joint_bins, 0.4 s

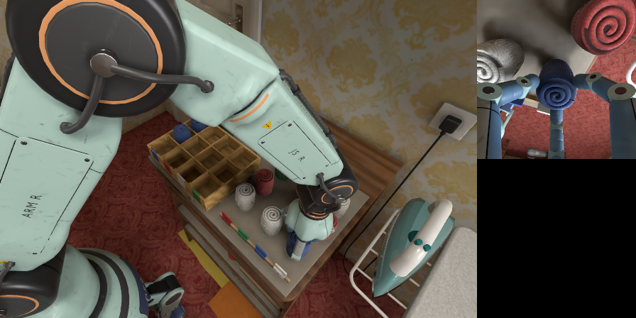R joints 19 26 110 5 37 65, 421 -153 92, 0 0 -100, 4 -100 0, 48, tips 0 -32 146, 28 16 146, -28 16 146. Torso joints 262. Base. Camera 169 -284 684, 35 54 -77, 83 -56 -1

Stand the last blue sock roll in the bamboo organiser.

127 108 126 125 150 132 57 128 133 126 123 125 125 133 125 126 128 128 128 128
